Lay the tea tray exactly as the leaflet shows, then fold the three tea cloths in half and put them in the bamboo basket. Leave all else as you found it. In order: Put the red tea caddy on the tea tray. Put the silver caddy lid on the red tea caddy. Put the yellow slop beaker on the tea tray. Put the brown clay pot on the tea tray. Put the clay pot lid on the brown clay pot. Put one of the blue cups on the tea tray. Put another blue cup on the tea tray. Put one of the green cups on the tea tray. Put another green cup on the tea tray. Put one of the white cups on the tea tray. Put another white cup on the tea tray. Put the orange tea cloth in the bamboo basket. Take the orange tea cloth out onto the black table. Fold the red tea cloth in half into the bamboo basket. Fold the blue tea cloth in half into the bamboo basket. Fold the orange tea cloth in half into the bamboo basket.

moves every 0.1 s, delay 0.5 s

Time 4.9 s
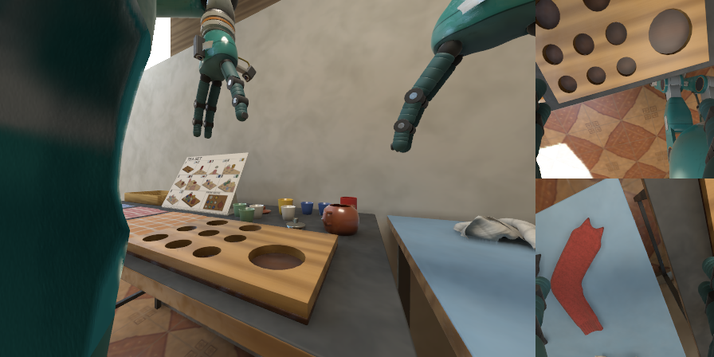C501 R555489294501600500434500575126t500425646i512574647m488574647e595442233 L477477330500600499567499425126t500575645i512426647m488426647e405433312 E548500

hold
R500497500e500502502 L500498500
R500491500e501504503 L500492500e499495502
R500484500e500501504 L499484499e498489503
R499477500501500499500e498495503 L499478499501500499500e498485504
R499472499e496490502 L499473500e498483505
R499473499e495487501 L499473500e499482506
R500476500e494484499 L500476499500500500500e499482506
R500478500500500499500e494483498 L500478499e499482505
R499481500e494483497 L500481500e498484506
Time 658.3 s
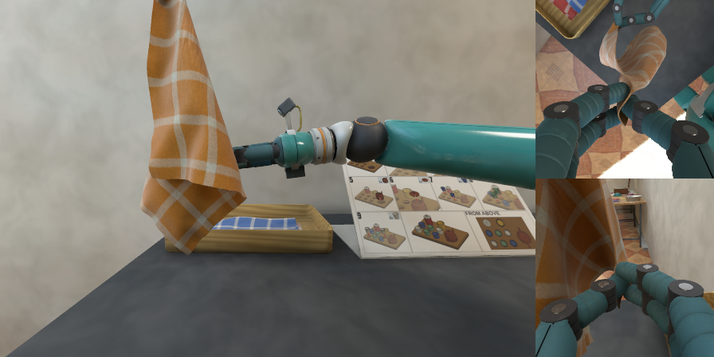C506 R485501322401514498498500600000t500495646i512501646m488505648e605502283 L473447307499600500568501427000t500504646i512496648m488495646e414416269 E500506

Rt500494498i500510500m500505498
Rt500486499i500515500m500512498
Rt500485500i500516501m500513499
Ri500511501
Rm500505501
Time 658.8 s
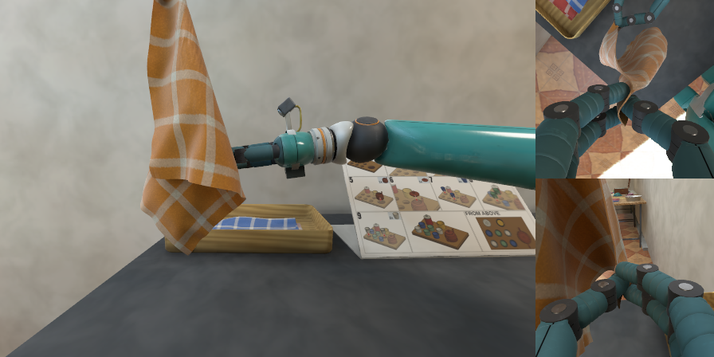C506 R485501322401514498498500600000t500495646i512501646m488505648e605502283 L473447307499600500568501427000t500504646i512496648m488495646e414416269 E500506

Rt500499500
hold
Rm500499500
Rm500499500
hold
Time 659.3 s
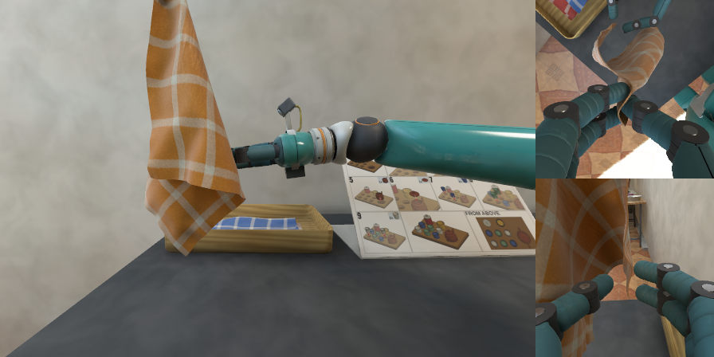C506 R485501322401514498498500600020t500480645i512517647m488518646e605502283 L473447307499600500568501427000t500504646i512496648m488495646e414416269 E500506

hold
hold
hold
hold
hold
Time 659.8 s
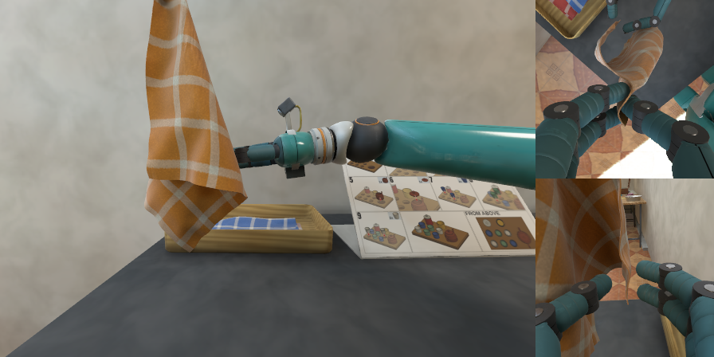C506 R485501322401514498498500600021t500480645i512518647m488518647e605502283 L473447307499600500568501427000t500504646i512496648m488495646e414416269 E500506

R499501500500500498500
R497502500500500497500
R495502499500500496500
R495503499500500494500
R495503499500500493500
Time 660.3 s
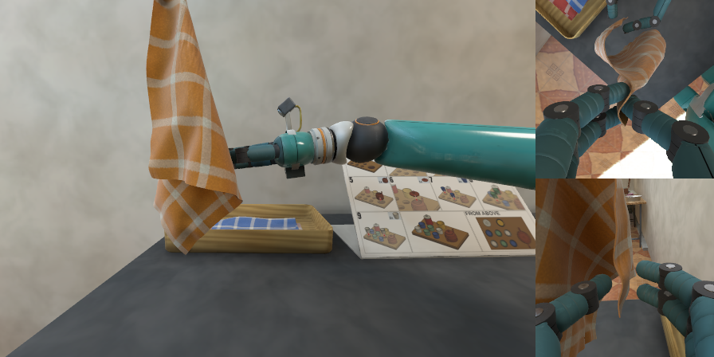C506 R485501322401514498498500600021t500480645i512518647m488518647e605502283 L473447307499600500568501427000t500504646i512496648m488495646e414416269 E500506

R495503500500500494500
R495503500500500494500
R496502500500501495500
R497501499501501496500
R498502499
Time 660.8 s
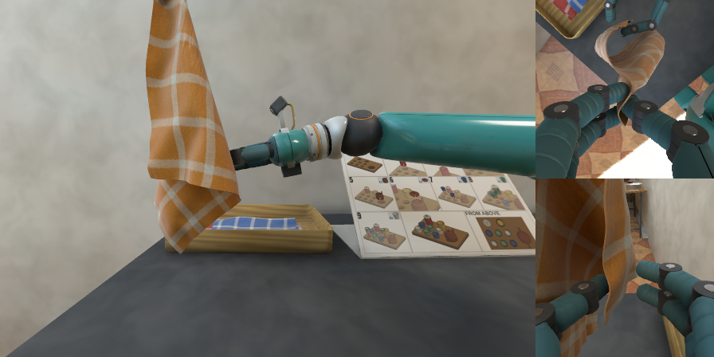C506 R482502322403523498498500600021t500480645i512518647m488518647e604496286 L473447307499600500568501427000t500504646i512496648m488495646e414416269 E500506

R499501500500500499500
hold
hold
hold
hold
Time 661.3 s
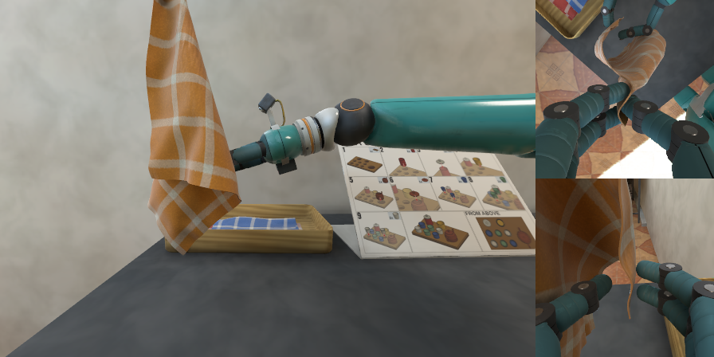C506 R481504321405531499499499600021t500480645i512518647m488518647e603490288 L473447307499600500568501427000t500504646i512496648m488495646e414416269 E500506

hold
hold
hold
hold
hold
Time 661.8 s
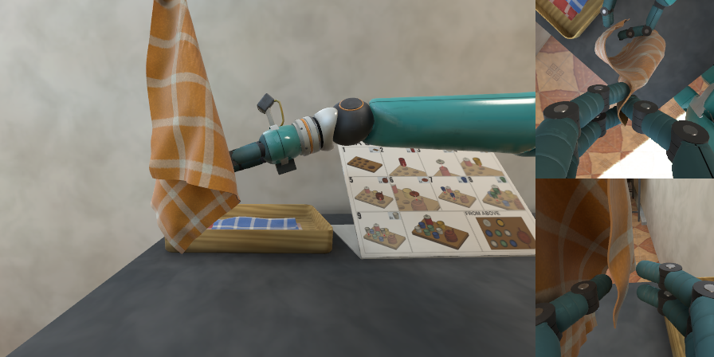C506 R480504321405531499499500600021t500480645i512518647m488518647e602490288 L473447307499600500568501427000t500504646i512496648m488495646e414416269 E500506

hold
hold
hold
hold
hold
hold
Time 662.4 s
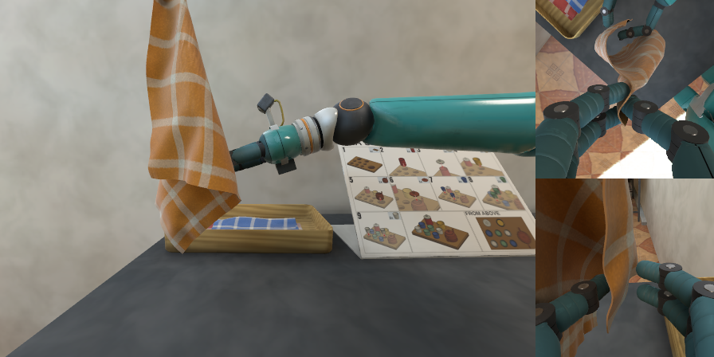C506 R480504321405531499499500600021t500480645i512518647m488518647e602490288 L473447307499600500568501427000t500504646i512496648m488495646e414416269 E500506

hold
hold
hold
hold
hold
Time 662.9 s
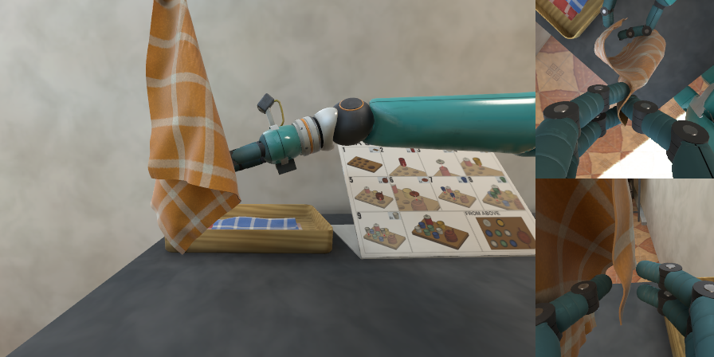C506 R480504321405531499499500600021t500480645i512518647m488518647e602490288 L473447307499600500568501427000t500504646i512496648m488495646e414416269 E500506

Rt500504500i500495500m500495500
hold
Rt500504500i500495500m500495500
Rt500504500i500495500m500494500
Rt500504500i500495500m500495500
Rt500504500i500495500m500494500
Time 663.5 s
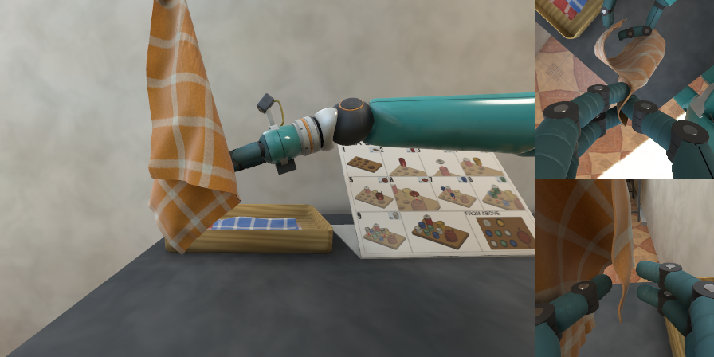C506 R480504321405531499499500600019t500481645i512517647m488517647e602490288 L473447307499600500568501427000t500504646i512496648m488495646e414416269 E500506

Rt500504501i500494500m500494500
Rt500504501i500494500m500494500
Rt500505500i500494500m500494500
Rt500506500i500494500m500494500
Rt500507499
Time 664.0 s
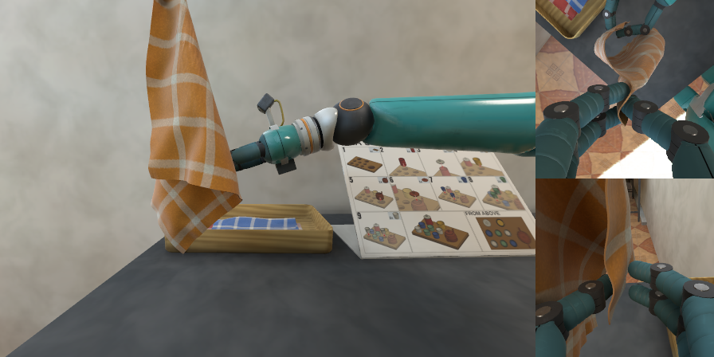C506 R480504321405531499499500600005t500487645i512510647m488509647e602490288 L473447307499600500568501427000t500504646i512496648m488495646e414416269 E500506

Rt500505499m500496499
Rt500508497i500493497m500493497
Rt500512494i500490495m500490495
Rt500515493i500487494m500488494
hold
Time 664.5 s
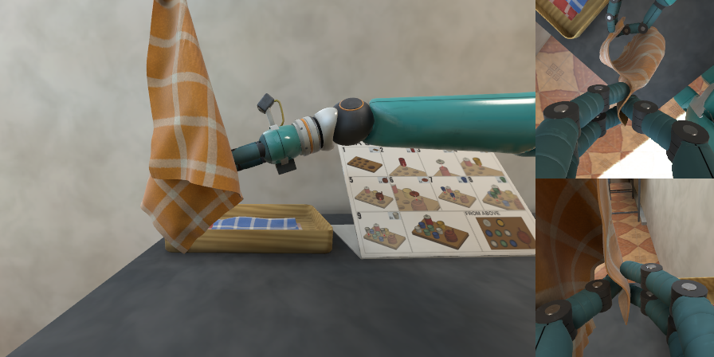C506 R480504321405531499499500600000t500491647i512504648m488504648e602490288 L473447307499600500568501427000t500504646i512496648m488495646e414416269 E500506

hold
hold
hold
hold
hold
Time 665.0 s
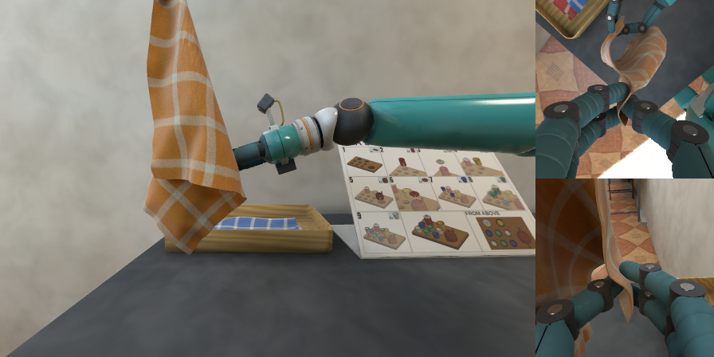C506 R480504321405531499499500600000t500492647i512503648m488503648e602490288 L473447307499600500568501427000t500504646i512496648m488495646e414416269 E500506

hold
hold
hold
hold
hold
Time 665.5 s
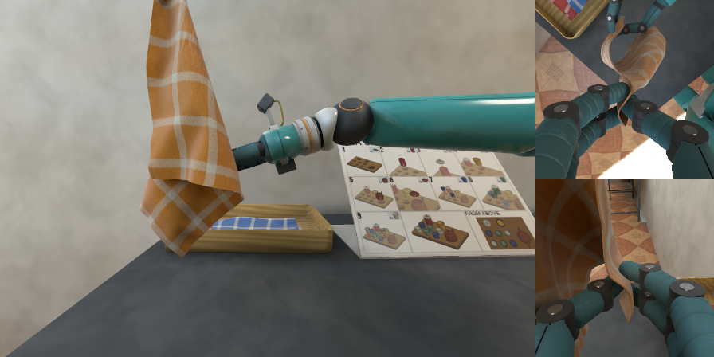C506 R480504321405531499499500600000t500492647i512503648m488503648e602490288 L473447307499600500568501427000t500504646i512496648m488495646e414416269 E500506

hold
hold
hold
hold
R502499500500500499500
R504498500500500497500e503490501 L500500501
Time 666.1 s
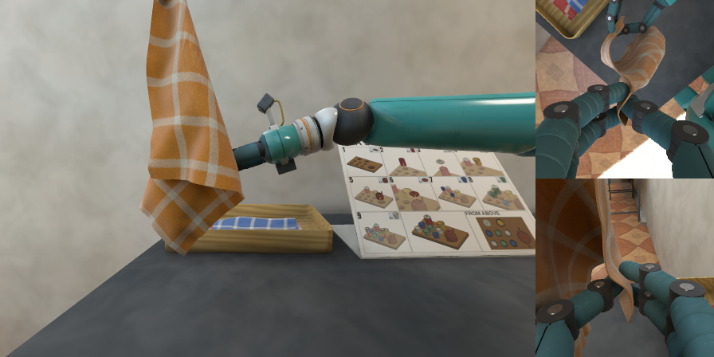C506 R480504321405531499499500600000t500492647i512503648m488503648e602490288 L473447307499600500568501427000t500504646i512496648m488495646e414416269 E500506

R506498501500500497500e503487501 L499500501
R507498501500499496500e504488500 L499500501500501500500
R509496501500499495500 L499500502
R510496501500500495500 L499500503500501500500
R511494501500500494500 L499500502500502500500
R511494501500500494500 L498500502500503500500
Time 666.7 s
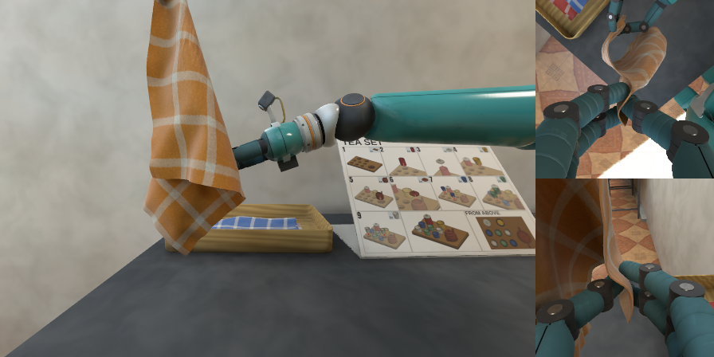C506 R482503322406534499499500600000t500492647i512503648m488503648e604487289 L472447307499600500568501427000t500504646i512496648m488495646e414416269 E500506

R511494501500500493500 L498500503500504500500
R512493502500500493500 L498500503500504500500
R513491502500500492500 L498500503500505500500
R513491501500500492500 L498500504500506500500
R514490501500500492500 L498500504500507500500
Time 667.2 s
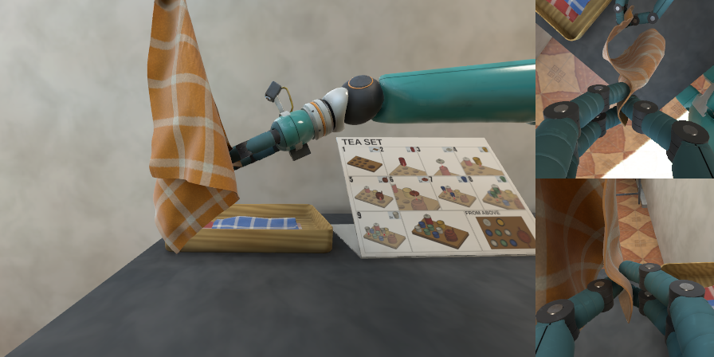C506 R488500322410543499498500600000t500492647i512503648m488503648e606479288 L472447308499600500565500424000t500504646i512496648m488495646e414416269 E500506

R514490501500500491500 L498500503500508500500e500500500
R514489501500500491500 L498501503500509500500
R513489501500500491500 L498501503500509500500
R513489501500500490500 L498503504500509500500
R513490501500500490500 L498504504500510500500
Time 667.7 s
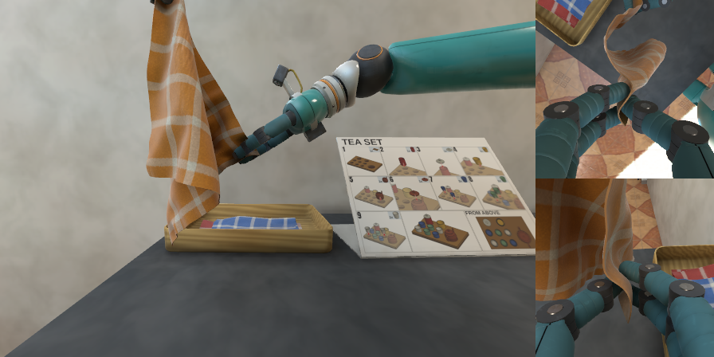C506 R495496323417556499499500600000t500492647i512503648m488503647e608470287 L471447310500600500557500418000t500504646i512496648m488494647e414417270 E500506

R513491501500500490500 L497505504500511500500
R512491501500499490500 L497505504500511500500
R512490501500500490500 L497506504500511499500
R511491500500500490500 L498508505500511499500
R511491500500500489500e494482499 L498508504500510500500
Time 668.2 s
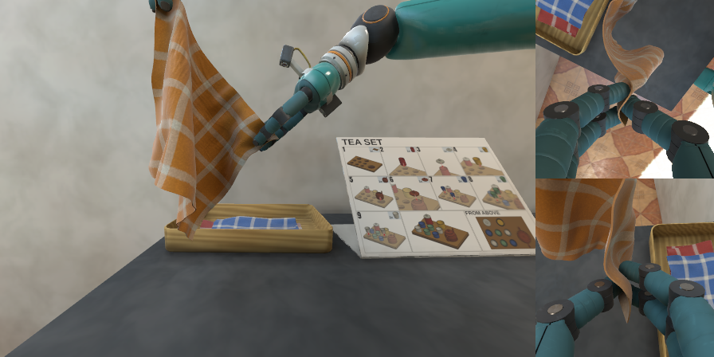C506 R503490324429570499499500600000t500492647i512503648m488502647e608460286 L469448312500600500541500409000t500504646i512496648m488494647e414419271 E500506

R510492500500500489500 L498508504500509500500
R510491500500500490500 L497508504500509500500
R509492501500500490500 L497509504500509500500
R508491500500500490500 L498509504500508500500
R508491500500500490500 L498509504500506500500
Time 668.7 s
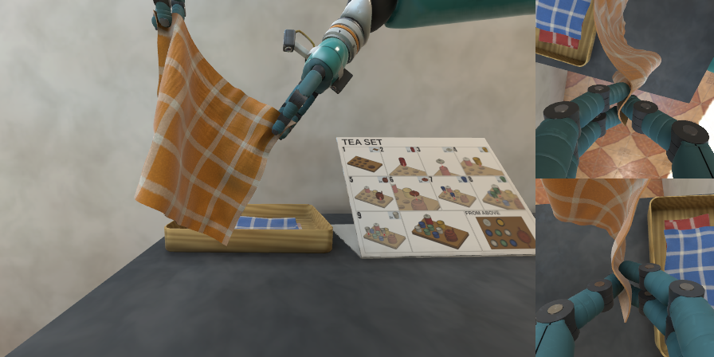C506 R510486324443583499499500600000t500492647i512503648m488502647e605452286 L468452315500600500522500402000t500504646i512496648m488494647e412422273 E500506

R507490500500500490500t500514493 L498509504500505500500e498502500
R506490500500500490500 L498508504500504500500
R506490499500499491500 L498507504500503500500
R505489499500499491500 L498507504500502500500
R504489500500500491500 L498506503
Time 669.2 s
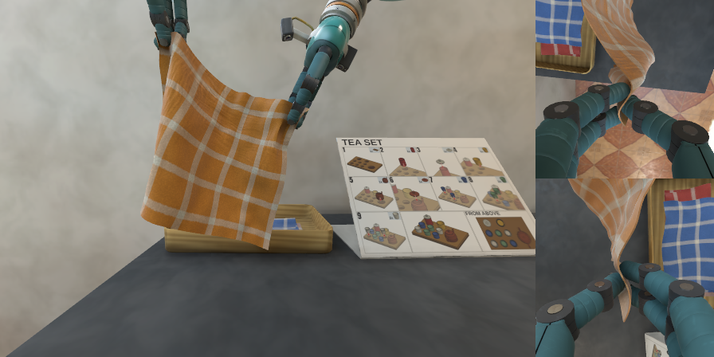C506 R516481324460592499499500600000t500492647i512503648m488502647e600445286 L467457317500600500506500400000t500504646i512496648m488494647e410425275 E500506

R504489499500500492500 L498505503
R503489499500500492500 L498504503
R502489499501500492500 L498504503
R502489499500500493500 L498503503
R502489499500500494500 L498503503
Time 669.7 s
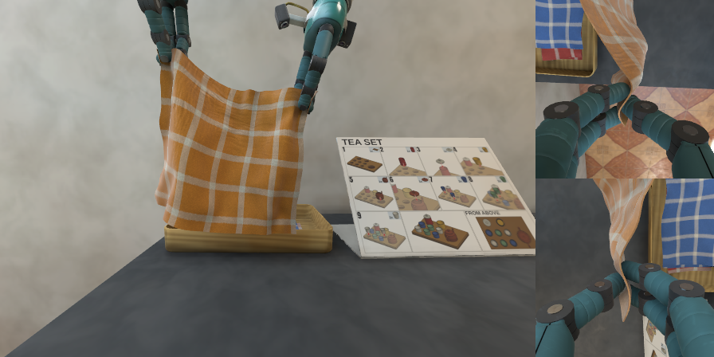C506 R519475324477597499498500600000t500492647i512503648m488502647e593439287 L466461319500600500501500400000t500504646i512496648m488494647e409426275 E500506

R501489499500500494500e489489498 L499502502
R500490500500500495500e489489498 L499501502
R500491500500500495500 L499501502
R500492499500500496500 L499501502
R500493500500500497500
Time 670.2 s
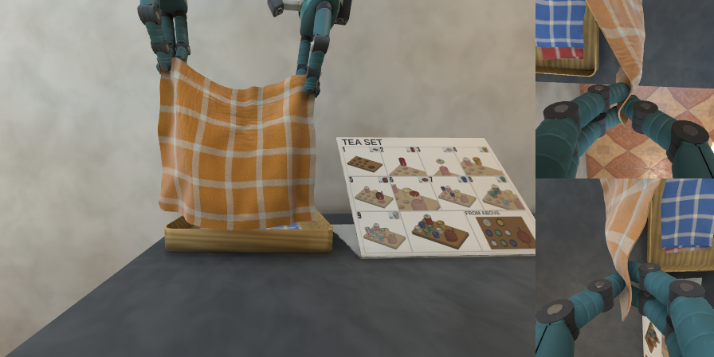C506 R521469324490600500498500600000t500492647i512503648m488502647e587434287 L465463320500600500501500400000t500504646i512496648m488494647e409427276 E500506

R500494500500500497500 L500500501
hold
hold
hold
hold
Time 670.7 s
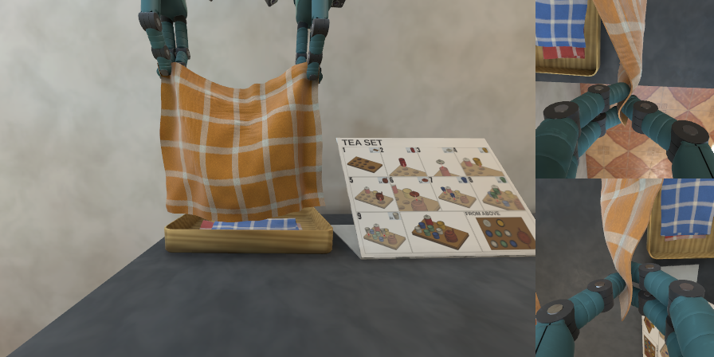C506 R521464323498600499498500600000t500492647i512503648m488502647e582430286 L464464321500600500501500400000t500504646i512496648m488494647e409428276 E500506

hold
hold
hold
hold
hold
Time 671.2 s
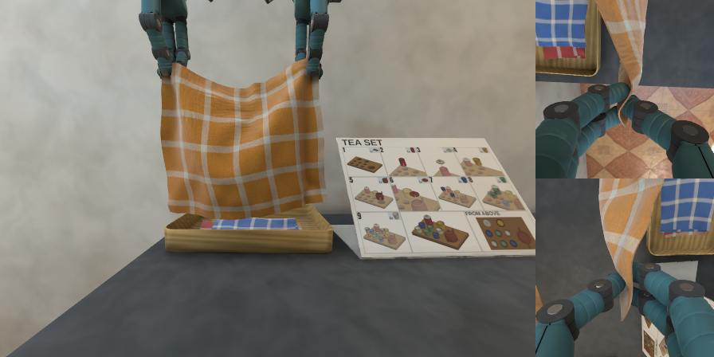C506 R521464323500600499498501600000t500492647i512503648m488502647e581429286 L464464322500600500501500400000t500504646i512496648m488494647e409428276 E500506

R501500501 L499500502
R501500503 L499500504
R501501506 L500500505
R502502507 L500500506
R502502508 L499501508
R502502509501500500500 L499501509
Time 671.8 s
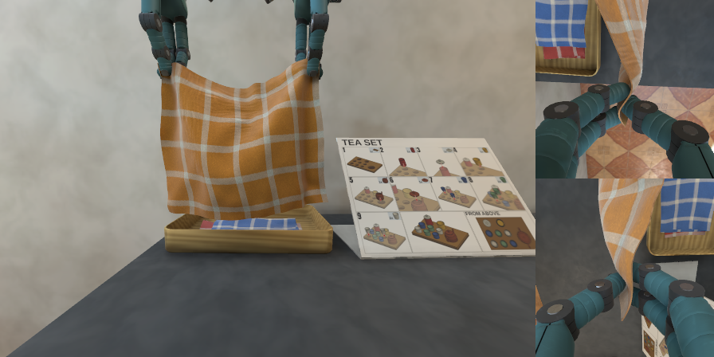C506 R521464324500600499498501600000t500492647i512503648m488502647e581429286 L464464322500600500501500400000t500504646i512496648m488494647e409428276 E500506

R502502510 L500501510
R503502510 L500500510
R503502510 L499500510
R502501510 L499500510
R502501510 L499501510
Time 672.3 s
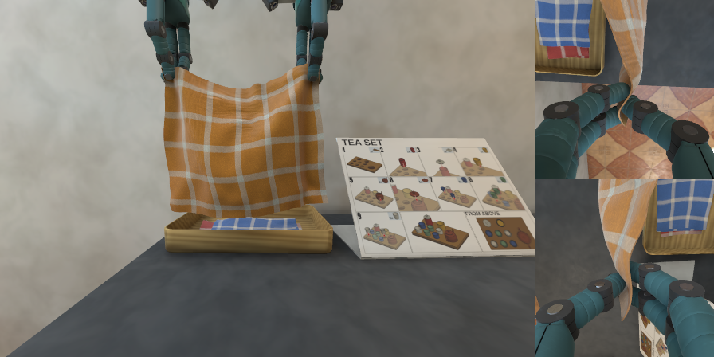C506 R522464328500600500498500600000t500492647i512503648m488502647e580430287 L463464326500600500501500400000t500504646i512496648m488494647e411429278 E500506

R503502509 L499501510
R503502508 L500500508
R502501507 L500500507
R501501506 L499500506501500500500
R500501504 L499501504
